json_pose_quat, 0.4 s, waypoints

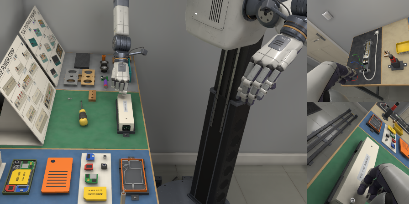R 270 -289 55, 0 0 -100, 53 85 0, 8, tips 17 30 106, 18 64 108, 6 44 74, -10 40 66, -21 39 60. L 428 455 466, 0 0 -100, -100 0 0, 96, tips 15 12 123, 21 -106 124, 4 -106 125, -13 -107 122, -28 -104 102. Base. Camera 1131 881 846, -58 -65 -49, -78 62 10
{"right": {"position": [0.270, -0.289, 0.055], "rotation": [0.000, 0.275, 0.961, -0.001], "gripper": 0.008, "thumb": [0.017, 0.030, 0.106], "index": [0.018, 0.064, 0.108], "middle": [0.006, 0.044, 0.074], "ring": [-0.010, 0.040, 0.066], "little": [-0.021, 0.039, 0.060]}, "left": {"position": [0.428, 0.455, 0.466], "rotation": [0.000, -0.707, 0.707, 0.000], "gripper": 0.096, "thumb": [0.015, 0.012, 0.123], "index": [0.021, -0.106, 0.124], "middle": [0.004, -0.106, 0.125], "ring": [-0.013, -0.107, 0.122], "little": [-0.028, -0.104, 0.102]}, "base": [0.000, 0.000, 0.000]}

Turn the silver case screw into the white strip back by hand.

{"right": {"position": [0.270, -0.289, 0.078], "rotation": [0.005, 0.274, 0.962, -0.002], "thumb": [0.018, 0.030, 0.107]}}
